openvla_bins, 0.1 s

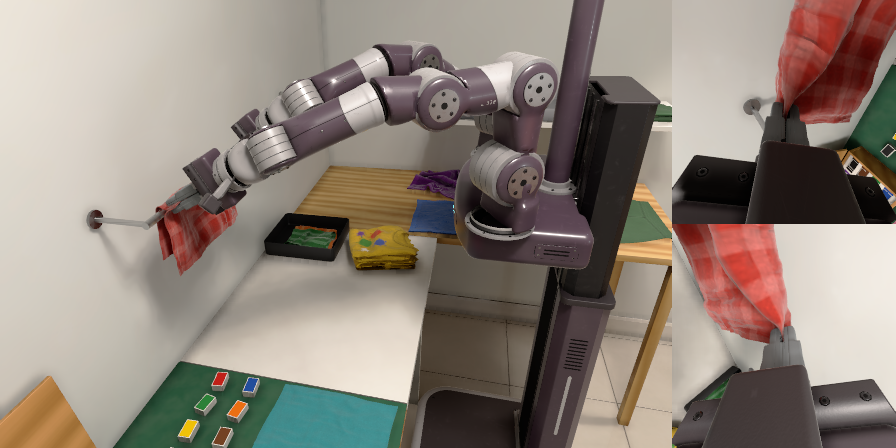R -229 -135 1002, -75 44 50, -60 -76 -23, 3. L -282 -39 840, -81 35 47, 51 81 29, 5. Base. Camera 1565, -5 -88 -48

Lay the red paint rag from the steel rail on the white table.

128 128 128 128 128 128 11 128 128 128 128 128 128 15 128 128 128
